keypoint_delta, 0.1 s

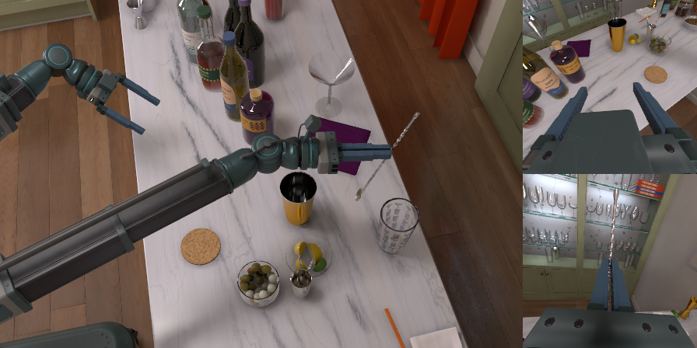R 201 1007 695, 100 6 3, 3 -8 -100, 4. L -329 1125 903, 79 56 -26, -31 0 -95, 80. Camera 1343, -4 84 54, 100 5 0

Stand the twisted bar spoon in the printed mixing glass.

R542500476500498503501500512 L500500500
